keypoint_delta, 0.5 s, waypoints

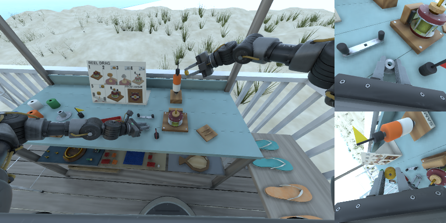R 117 294 592, -75 58 33, 47 81 -36, 26. L -131 554 415, 61 57 55, 67 0 -74, 23. Base. Camera 575, 0 72 70, 100 0 0

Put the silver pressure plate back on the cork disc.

R499500500507510495495490504 L504464500494500507505500495 B500500500
